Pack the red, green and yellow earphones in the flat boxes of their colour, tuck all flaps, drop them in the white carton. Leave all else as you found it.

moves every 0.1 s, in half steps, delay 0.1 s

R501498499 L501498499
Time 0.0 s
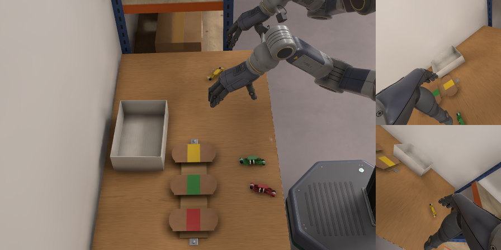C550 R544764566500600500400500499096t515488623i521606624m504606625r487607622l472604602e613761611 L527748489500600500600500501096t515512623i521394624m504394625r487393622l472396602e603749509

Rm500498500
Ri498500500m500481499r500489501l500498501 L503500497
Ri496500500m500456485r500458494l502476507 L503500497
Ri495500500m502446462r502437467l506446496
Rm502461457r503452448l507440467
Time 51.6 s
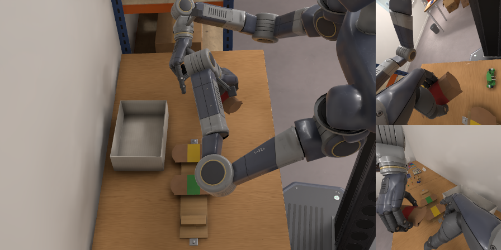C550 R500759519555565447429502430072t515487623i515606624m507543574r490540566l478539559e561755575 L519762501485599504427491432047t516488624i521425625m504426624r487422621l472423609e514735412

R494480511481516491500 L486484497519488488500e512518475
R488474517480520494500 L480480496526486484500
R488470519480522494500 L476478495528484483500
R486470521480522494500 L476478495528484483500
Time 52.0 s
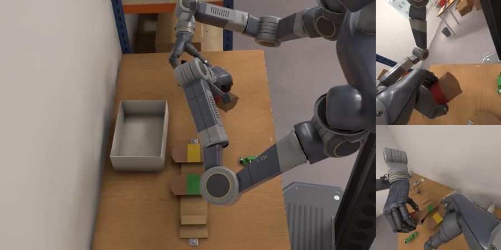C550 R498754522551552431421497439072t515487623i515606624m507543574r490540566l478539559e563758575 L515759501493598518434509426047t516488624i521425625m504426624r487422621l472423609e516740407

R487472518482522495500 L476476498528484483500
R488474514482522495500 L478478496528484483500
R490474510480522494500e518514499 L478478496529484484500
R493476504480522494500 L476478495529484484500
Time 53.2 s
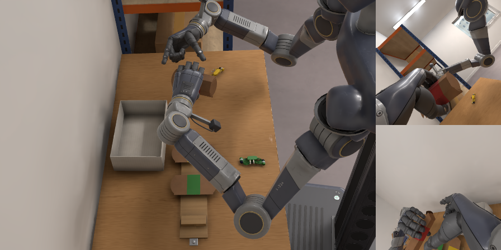C550 R491738520512509401401494487072t515487623i515606624m507543574r490540566l478539559e578773567 L499743501504565576474574438047t516488624i521425625m504426624r487422621l472423609e536765402

R500486476485516495500 L479478498533484494500
R501490477489512497500 L480478499533484494500t498481497
R501494477494508500500 L479480498531484493500e532526520
R502496479 L479482498531484493500e528522518
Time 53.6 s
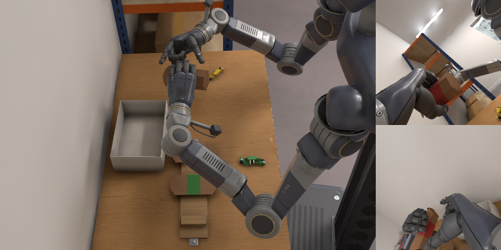C550 R490735516501499400400496499072t515487623i515606624m507543574r490540566l478539559e582778561 L494738501496544590485588456047t515488624i521425625m504426624r487422621l472423609e544773406

R502498482 L483484499524486494500e522518518
R503500486 L489488500516490496500
L497494500510496499500
L500498500
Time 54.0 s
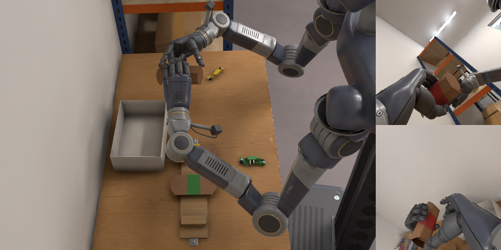C550 R490735512500499400400496500072t515487623i515606624m507543574r490540566l478539559e583779559 L490735501489530595491595470047t515488624i521425625m504426624r487422621l472423609e549777410

L503498500500500500500
hold
R501498499
L501500499
hold
R504500499499504499500
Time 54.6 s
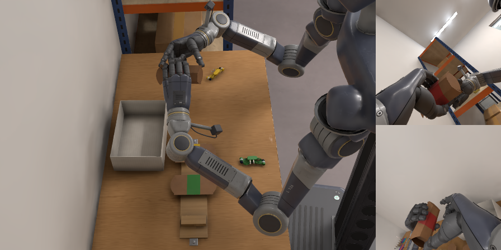C550 R490735512500499400400496500072t515487623i515606624m507543574r490540566l478539559e583779559 L490735501490529595492595470047t515488624i521425625m504426624r487422621l472423609e550777410

R510502496499508499500 Lt500480498m500502499
R517502495499514499500
R524504491499522499500
R526504487499524499500
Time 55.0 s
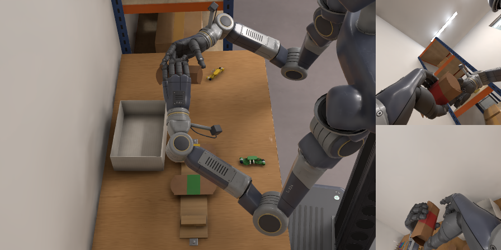C550 R491736512494498400400497506072t515487623i515606624m507543574r490540566l478539559e587781556 L490735501490529595492595470047t515488624i521425625m504426624r487422621l472423609e550777410

R522500485499520499500
R513496482499512499500
R507496478e507502496
R501494477
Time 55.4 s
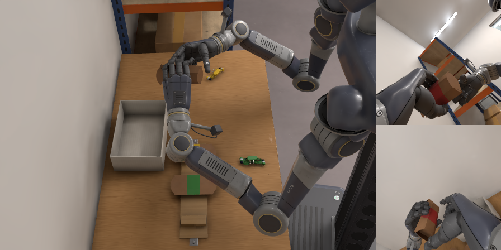C550 R495736509480497402402498520072t515487623i515606624m507543574r490540566l478539559e594785547 L490735501490529595492595470047t515488624i521425625m504426624r487422621l472423609e549777410

R496494481
R489496485
R483498494
R482498498
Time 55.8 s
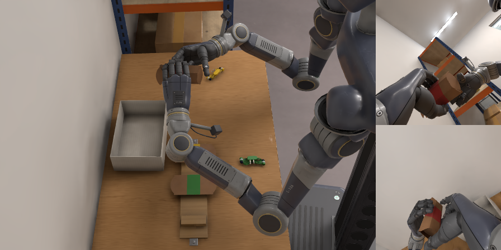C550 R493735505480497402402498520072t515487623i515606624m507543574r490540566l478539559e593785549 L490735501490529595492595470047t515488624i521425625m504426624r487422621l472423609e549777410

R485498498501496501500
R492498497501488501500
R496498496500482503500
R497496494501480504500
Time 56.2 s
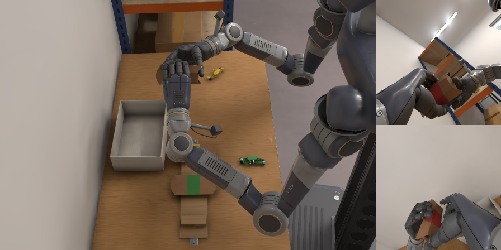C550 R490735504484498401401498516072t515487623i515606624m507543574r490540566l478539559e589783553 L490735501490529595492595470047t515488624i521425625m504426624r487422621l472423609e549777410

R497496494501482504500
R499496493501484504500
R500498494500488503500
R501498499500492503500
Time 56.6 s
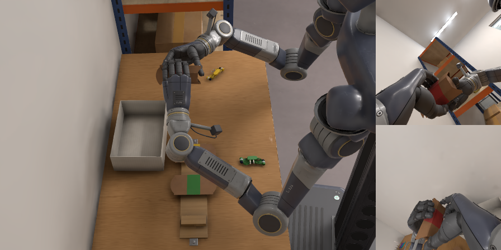C550 R490735503498498400400495502072t515487623i515606624m507543574r490540566l478539559e583780557 L490735501490529595492595470047t515488624i521425625m504426624r487422621l472423609e550777410

Lt501480497r500502500
R501498499
hold
hold
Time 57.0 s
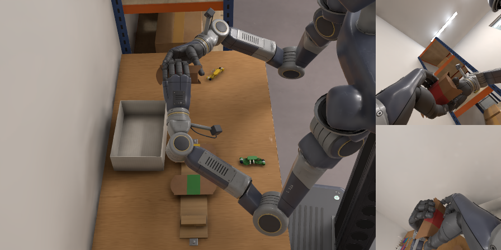C550 R490734502501498400400493499072t515487623i515606624m507543574r490540566l478539559e582779557 L490735501490529595492595470047t516488624i521425625m504426624r487422621l472423609e550777410

hold
Rt500510502i500492502
Ri500489502
Rt500506501i500493501
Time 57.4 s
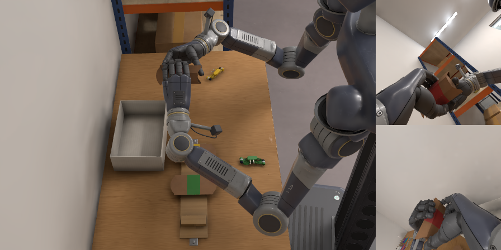C550 R489734502501498400400493499068t515490624i515603624m507543574r490540566l478539559e582779557 L490735501490529595492595470047t516488624i521425625m504426624r487422621l472423609e550777410

Rt500509502i500493502
Rt500525503i500479503m500500497r500500497l501500498
Rt501540501i502463501
Rt501543500i502460500m500500497r500500497l501500497
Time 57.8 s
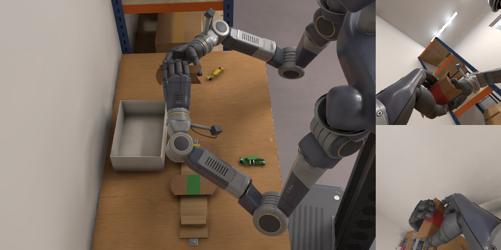C550 R490734502501498400400493499062t515493624i515599626m507543573r490540565l479539559e582779557 L490735501490529595492595470047t516488624i521425625m504426624r487422621l472423609e549777410

Ri502461499m500500497r500500497
Rt502543499m500500497l501500498
Rm500500497r500500497l500500498
Rm500500497l500500498
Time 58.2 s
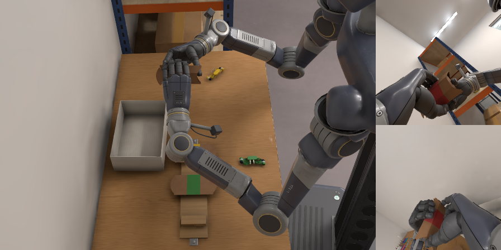C550 R490734502501498400400493499061t515494624i515596626m507543569r490540562l479539556e582779557 L490735501490529595491595470047t516488624i521425625m504426624r487422621l472423609e550777410

Rm500500497r500501497l500501498
hold
Rm500501498r500501498l500501498
hold
Lt499481497i501510499m500503499r500503500
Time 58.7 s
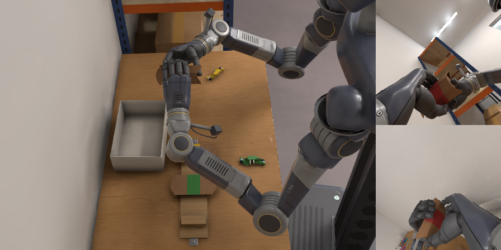C550 R490734502501498400400493499061t515494624i515597626m507544564r490541558l478541552e582779557 L490735501490529595492595470047t516488624i521425625m504426624r487422621l472423609e550777410

Rt501542499m500501498r500501499l500501499
hold
hold
Rr500501499
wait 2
Rt500522502i501480502
Rt501500500i500499500
Rt500499500i500501500
Rt500498500i500502500
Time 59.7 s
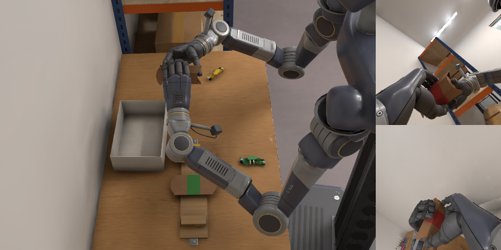C550 R490734502501498400400493499064t515492624i515598626m507545562r490543556l478542551e582779557 L490735501490529595492595470047t516488624i522425625m504427624r487423622l472423609e550777410

Rt500498500i500503500
Rt500497499i500505499m500499503r500499502l500499501
Ri500505498m500499506r500497503l501497503
Rr500498506l501498505
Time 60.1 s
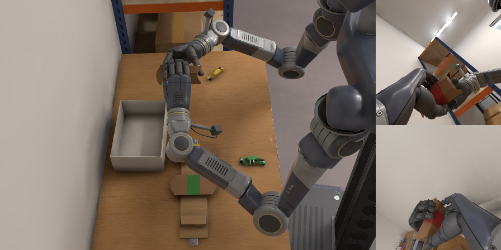C550 R489734502501498400400493499070t515489623i515603625m507545563r490542557l478541551e582779557 L490735501490529595492595470047t516488624i522425625m504427624r487423622l472423609e550777410

Rm500500506r500499504
Rm500500506r500500503l500500502
Rm500499505r500500502l500500502
Rr500500502
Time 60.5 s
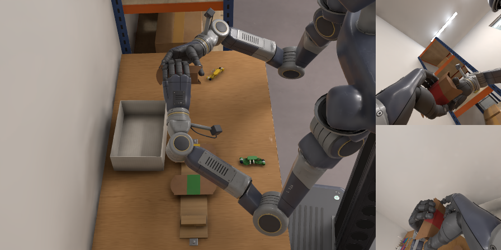C550 R490734502501498400400493499073t515487623i515606623m507544571r490540562l479539556e582779557 L490735501490529595492595470047t516488624i522425625m504427624r487423622l472423609e550777410

Ri500499501r500500502l500500502
Rr500500502
Rl500500502
Rr500500501
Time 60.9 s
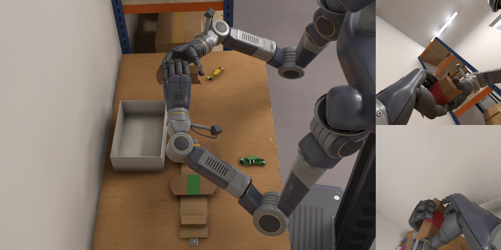C550 R489734502501498400400493499072t515487623i515605624m507543574r490540565l478539559e582779557 L490735501490529595492595470047t516488624i522425625m504427624r487423622l472423609e550777410

Rl501500501
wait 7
R502498511501500499500
R504496531501502499500
R504494548500502497500
